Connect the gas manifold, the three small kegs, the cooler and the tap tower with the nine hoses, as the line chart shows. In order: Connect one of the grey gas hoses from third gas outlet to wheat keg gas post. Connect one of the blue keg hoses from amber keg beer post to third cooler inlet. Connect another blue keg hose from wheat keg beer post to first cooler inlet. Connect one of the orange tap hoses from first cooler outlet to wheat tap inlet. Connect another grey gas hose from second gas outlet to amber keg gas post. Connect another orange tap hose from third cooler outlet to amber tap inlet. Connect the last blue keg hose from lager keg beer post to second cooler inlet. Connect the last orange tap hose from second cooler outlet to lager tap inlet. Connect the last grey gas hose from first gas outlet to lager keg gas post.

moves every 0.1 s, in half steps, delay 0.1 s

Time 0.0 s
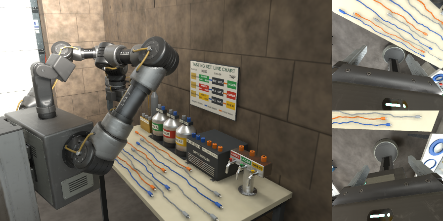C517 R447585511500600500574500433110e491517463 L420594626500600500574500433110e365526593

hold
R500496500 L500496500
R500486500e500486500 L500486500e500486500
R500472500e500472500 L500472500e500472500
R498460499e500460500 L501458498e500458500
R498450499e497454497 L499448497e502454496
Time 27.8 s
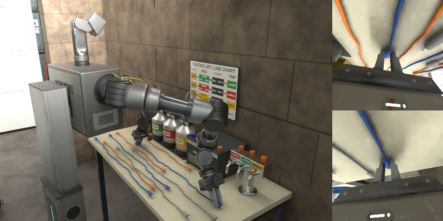C517 R552687505527586458584500555015e543579499 L443687673473587542416500446015e428581662

hold
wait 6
R497484501504502500500 L501484498500498496500
R498464506510504502500 L503464497498496490500
R498434510516508502500 L507434499494490484500
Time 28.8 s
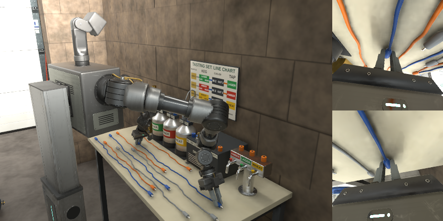C517 R552686505527587459584499554015e543578498 L443686673474587541417501445015e427581663

R498414514523512503500 L507414499490486478500
R500400520532514502500 L508402506486482472500e437412567
R502398522533516503500 L511398511485480468500e425412566
R503398525535516504500 L513398516485478468500e419418559
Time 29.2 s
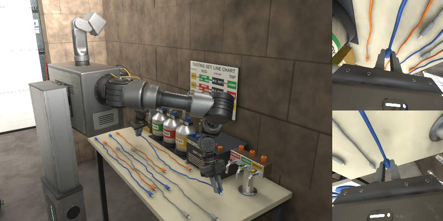C517 R552666509522594475589491545015e543563479 L445666674487594532425511435015e415563676

R506398528535518504500 L513398516485478468500
R506398528535518504500 L512398518483478467500
R506398528535516504500e464460420 L514396519484478465500
R506398528535516504500 L514398519486478466500
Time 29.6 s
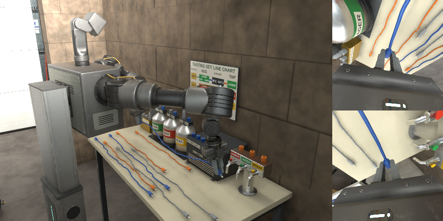C517 R553648514518598494593485533015e539555466 L448648677502597522437519425015e402552684

R510398532537518505500 L518398518485480468500e413446522
R517400537534518506500 L528400522485480468500e422452515
R526402546534518508500 L539400527483478467500
R534402558534518508500 L551402534483476469500
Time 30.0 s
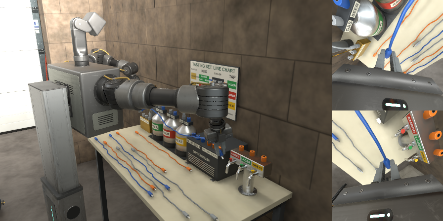C517 R555628520516597516597481517015e532550453 L452628681522597514453523415015e385542689

R542402565536520508500 L559404540482476471500
R545402569536520508500 L564404540482476471500
R546406567533518509500 L563404537483476469500
R544406566534518508500 L563404537484478470500e488480497
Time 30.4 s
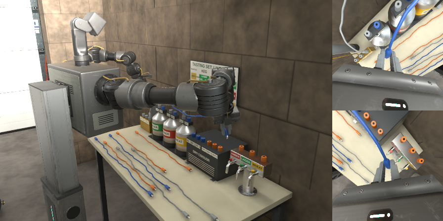C517 R563609533514592536599485500015e531547451 L464609688539592508473520406015e377537690

R539412568534520508500 L564410533484478470500e495478496
R524436573529518508500 L564432518485478474500e508490497
R506468578525516508500 L565456501486480477500
R482512586521514507500e513502525 L564490477488482482500
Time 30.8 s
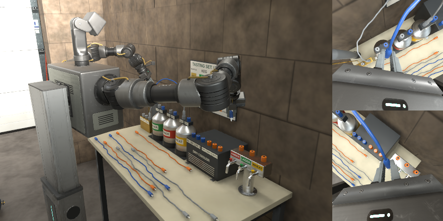C517 R570594546514584552599492485015e533544455 L476593693555583506491513401015e376533689

R465542589518514508500e515512526 L564514462488484486500
R453558591517512507500e520518536 L564528451489486489500
R450562590516512509500e522522542 L565530449490486487500
R449564591517512507500e524522556 L564530446490486487500
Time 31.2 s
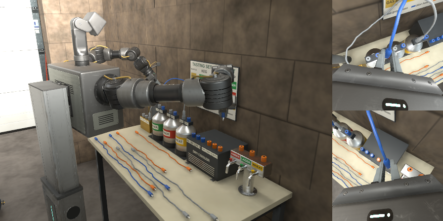C517 R563601564515578561597500476015e537545461 L489595686562579506502505400015e384537688

R448564593517512507500 L563532448489486489500
R448564593515512506500 L562530450489486489500
R450564588515512506500 L559534451490486487500
R454560574517510501500 L552534454494488482500
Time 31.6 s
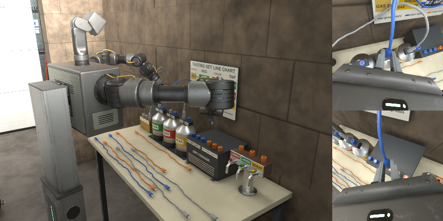C517 R552615585517572568594508467015e543552477 L503603674568573507514496401015e397545686

R461556557520508493500 L538536460501492477500
R468548536522504483500 L520536467510494472500
R474542520523502477500 L506534474513496469500e480558507
R481530505518502477500e493552491 L498526484511498474500e475548507
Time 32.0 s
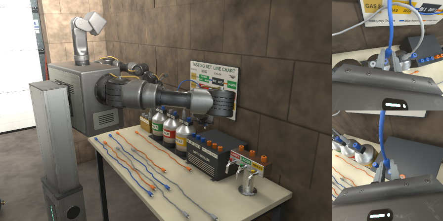C517 R547624594524562575593506465015e544561482 L509609668577562512518497402015e399554686

R489520500513502484500 L498516490508498482500e483536504
R496510498 L500508496e490524502
R499508497502500496500
L500500500
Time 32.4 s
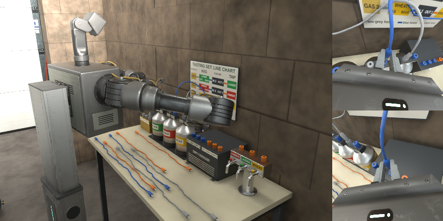C517 R545628594530553579593501464015e543569480 L508612667583553516519499402015e395561687

hold
hold
hold
R499518502 L500518500
R497538501 L500538500
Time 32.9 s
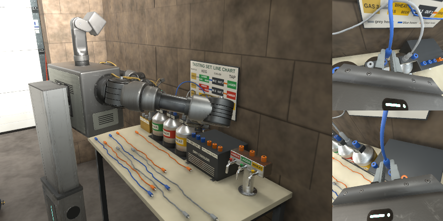C517 R545628594530553579593500464015e542569480 L508612667583553516519499402015e395562687

R498550499 L500550500
R500546500 L500548500501500498500
R500542500 L500542500
R498538499 L498540499e502520496
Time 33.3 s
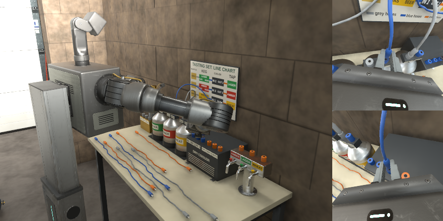C517 R545637594530553579593500464015e542574481 L508622667583553516519500402015e395568686

R498538499 L498536499e504516495
R498542499 L500542500
R498536499 L500538500
R498532499 L500532500
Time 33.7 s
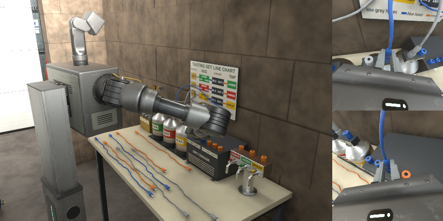C517 R545640594532550580593499463015e541578482 L508625667585550517520500402015e395571685

R498510499 L500510500
R498498499 L500498500
R498494499 L500494500
hold
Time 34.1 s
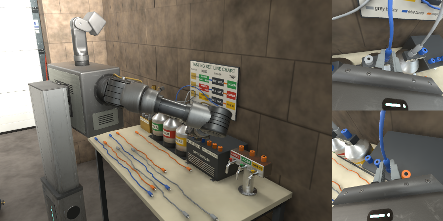C517 R545640594531552579593500464015e541578481 L508625667584552516519500402015e395571686

hold
R498494499500500500512 L498494499502500501512
hold
L498496499500500500500
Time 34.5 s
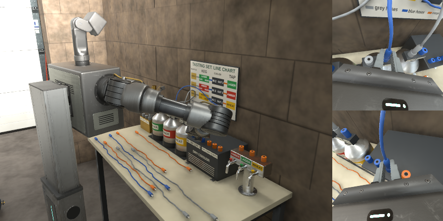C517 R545640594530553579593500464016e541577482 L509624667583553516519500402026e395570686

hold
R497500497 L497500501
R494494489497500501500 L486494498501502503500
R488486476494498500500 L471486497502504505500
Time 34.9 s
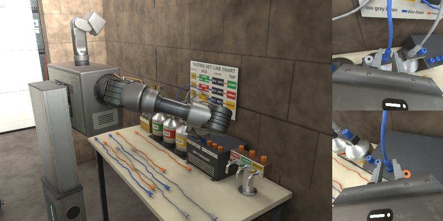C517 R544639593530553579593500464027e541577481 L508624667583553516519500402027e395570686

R478480460487494499500e502464475 L447484497506508511500
R467484449479490498500e502458475 L426490502509512519500
R459494453473488497500e506456492 L412508513511516526500
R456508460467484497500 L409524525513518531500
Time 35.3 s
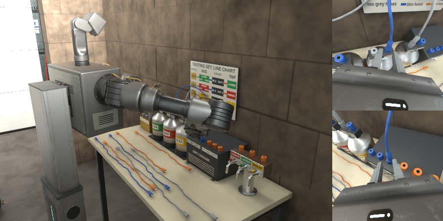C517 R540636586527561575595496469027e541571477 L497622666579560513512506401027e389565688

R455518468465484496500 L410538530514520534500e458462513
R457520469464484498500 L411538532514522534500e460462512
R457520469464484498500 L409540531514522534500
R456518466462484497500 L407538531514522534500
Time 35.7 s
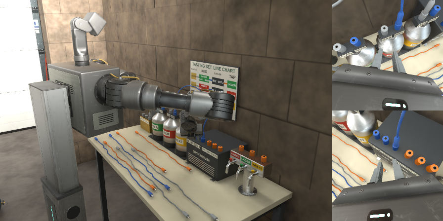C517 R531639579522576562597488481027e543564481 L479628672566575510496516401027e380558691

R456518466463482495500 L407536531514520534500
R458518465463482495500 L408536533514520534500
R458522465462484497500 L409540531514520534500
R456526464462484497500 L408542533514522534500e482482501
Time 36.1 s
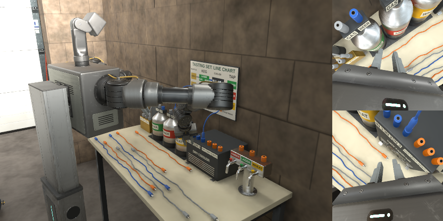C517 R522643572517588545598482496027e546558493 L461636678549587509478523405027e373554692

R454532464462484497500 L406546534516522535500
R454538464463484495500 L406546534516520535500
R456540464463484495500e485494613 L403548535514520534500
R456540464463484495500 L403548535514520534500
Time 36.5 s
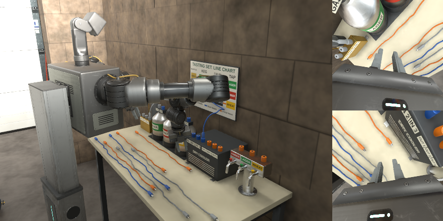C517 R512650564516597521597481513027e545555517 L440646686527595513456525413027e368552692

R456538464463484495500 L403548535514520534500
R455540462462484497500 L403548535516522535500
R457538463464484498500 L405546536514522534500e499508502
R457538463464484498500 L405546536514520534500e495518502
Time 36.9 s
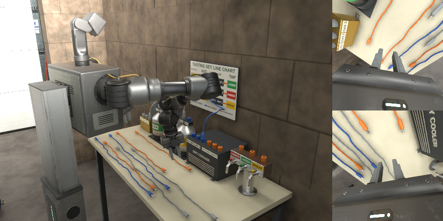C517 R505657558517599501595483526027e541556533 L423654692510598519441522422027e367554692

R455538462465484496500e448522604 L405546536515520532500e489530500
R456538464465484496500e439522605 L403546535515520532500e488536497
R457536467465484496500 L407546535515520532500e498528499
R462540467465484496500 L412548535516520535500e505540498
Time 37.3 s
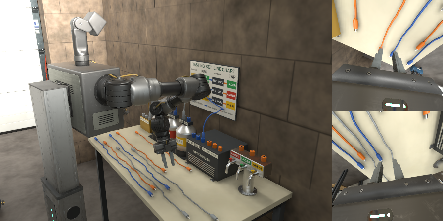C517 R497664551520596480591489540027e531561552 L404663699492595529427514433027e364558692

R471548471467484497500 L433554526515520532500e515552495
R481554477468486498500e443554554 L454556518514520530500e532556492
R490548487475488498500e448534548 L476550510510514522500
R495536496485492500500e463520532 L491536505507510514500
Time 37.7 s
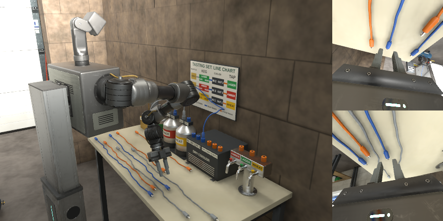C517 R491674545525589461586498551027e520572565 L392674704477589540417503445027e367567692

R500518500494496500500e484510513 L497518501503504508500
hold
L501500498
R501500498500500500500 L501500498
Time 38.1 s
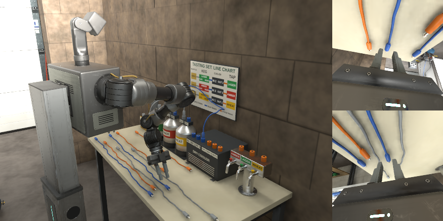C517 R491677545527587458585500553027e515575569 L391678705473587542415500447027e372572691

hold
R502510494 L498508506
R508526486 L492524514
R514538478 L486536518e480530496
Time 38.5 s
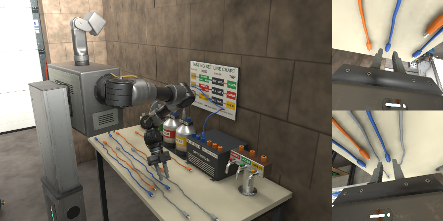C517 R491679545527586457585500553027e515576569 L391679705473587542415500447027e372572690

R516538478 L485540520e474538494
R512534481 L487534516e483528495
R508524486 L490526513
R504516491 L495516507
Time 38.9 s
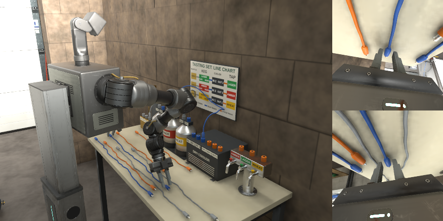C517 R494686541527586457585500553027e516581565 L388686709473587542415499447027e369578689

hold
hold
R500500500
R500500500500500500473 L500500500500500500473
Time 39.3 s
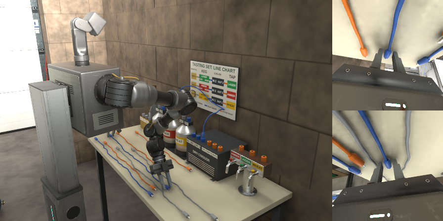C517 R494687540527587458585500553027e517583564 L388687710473587542415500447027e369579689

hold
hold
hold
hold
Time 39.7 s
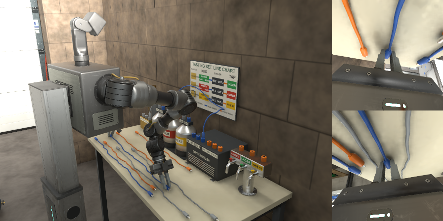C517 R494687540527587457585500553015e517583564 L388687710473587542415500447015e369579689

hold
R499484502504502502500 L501484498500498496500
R500466504508504501500 L505464498497494492500
R508436508517508501500 L514436497494490484500
R517418507523510501500 L526416494490486478500
R534404508529514503500e564394444 L542404494487482473500
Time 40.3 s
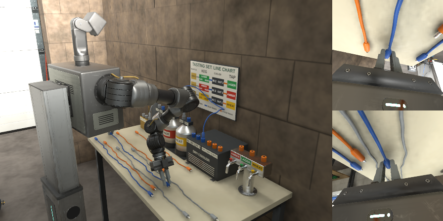C517 R495681541525589462586497551015e520577563 L389681709477589539417503444015e364574690

R547404507531516504500e576388417 L554402494486480470500
R560402508533516503500 L564400496487480469500
R562404506535516504500e576410354 L569402496487480469500
R564400507535516504500 L571400495485480468500
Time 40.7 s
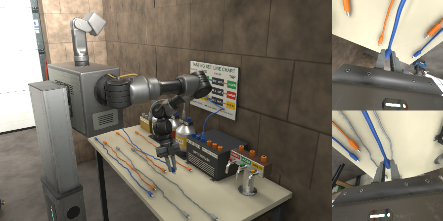C517 R503662542520596479591490541015e534556548 L399662708490595530427513433015e355563692

R565402505533516503500 L570402494485480468500
R566402508533516503500 L569402496485480468500
R563402511535516504500e510444314 L570400499485478468500
R564406512533516503500e495472318 L574404500485480468500e496466500
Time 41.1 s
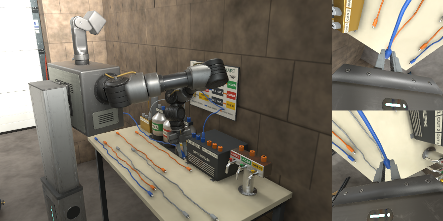C517 R516642544517599500595484527015e544539515 L413642707508598520441521422015e350554692

R570408514531516504500 L578408500486480470500e503468499
R576412521530516506500 L586412501486480472500e517470501
R580416527530516506500 L592416504485480474500e530472502
R580422531528516505500 L594420504485480474500
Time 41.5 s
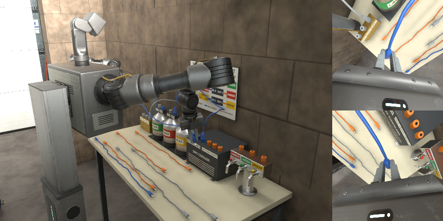C517 R531622548514596522598483511015e540534477 L430622707528595512459523412015e353546691

R580420531528516505500 L594420504485480474500
R580418531527516507500 L594420504485480474500
R580418531529516508500 L594418504485480474500
R578420530530516506500 L592418504487480475500
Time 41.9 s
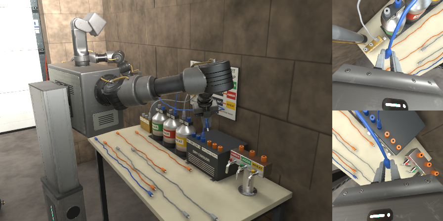C517 R545608553514592536599486499015e537534468 L446608708541591508473520406015e359543692

R576424532528516505500 L593422500487480475500
R556444536524514506500e498494499 L591440484488482478500
R534468542520514504500e503496508 L587462467488484482500
R504498554516512504500e509502519 L582486443490488487500
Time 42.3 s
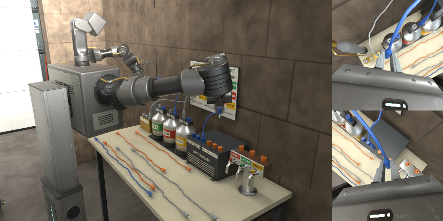C517 R559593559514585551599492487015e536534464 L465593707554584506489514402015e368540691

R482520560513510505500e514506530 L578504426491490490500
R468536562511508505500e516508535 L577516415495492491500
R466540562511506505500 L578520411495492491500
R465540563511506505500 L577520409492492492500
